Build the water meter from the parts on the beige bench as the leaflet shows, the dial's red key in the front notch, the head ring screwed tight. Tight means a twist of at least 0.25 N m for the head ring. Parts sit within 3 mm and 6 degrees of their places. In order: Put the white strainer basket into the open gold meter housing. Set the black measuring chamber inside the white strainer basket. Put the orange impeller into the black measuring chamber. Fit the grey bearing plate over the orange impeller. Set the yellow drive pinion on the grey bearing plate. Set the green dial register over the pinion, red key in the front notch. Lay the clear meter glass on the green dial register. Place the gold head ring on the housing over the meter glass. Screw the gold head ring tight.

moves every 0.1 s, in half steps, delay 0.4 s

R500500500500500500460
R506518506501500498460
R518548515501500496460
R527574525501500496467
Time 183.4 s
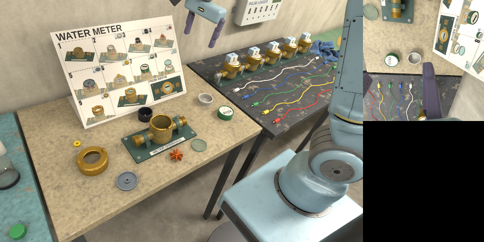C544 R514568410484599496418489557072e579502355

R533588531502500494500
R537596533501500492500
R535596532501500492500
R535594532502500494500
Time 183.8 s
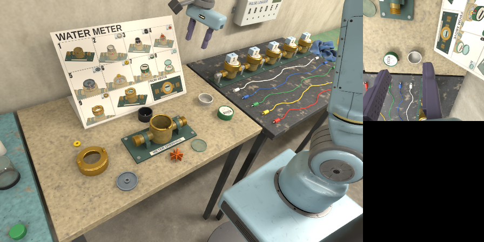C544 R517577412486599497418490556029e578503357

R535594532502500494500
R537596533503500492500
R537598534503498492500
R535594532503498492500
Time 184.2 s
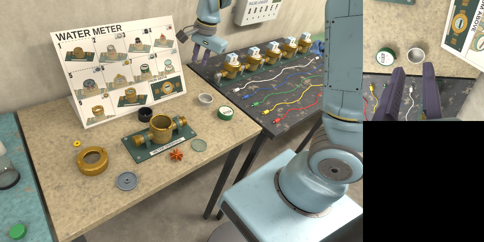C544 R525598419491600498418494556024e572506363

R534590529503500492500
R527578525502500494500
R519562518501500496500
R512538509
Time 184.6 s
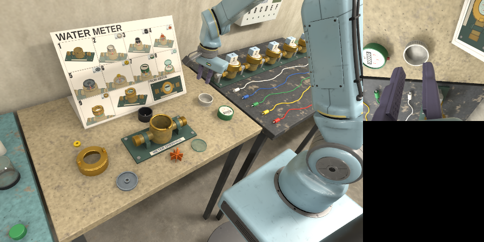C544 R533619426496600499417498555024e565513374

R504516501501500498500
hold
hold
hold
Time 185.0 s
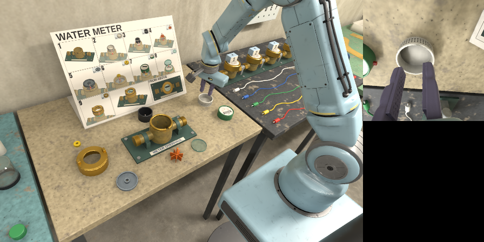C544 R538633430499600500417500555024e560520381

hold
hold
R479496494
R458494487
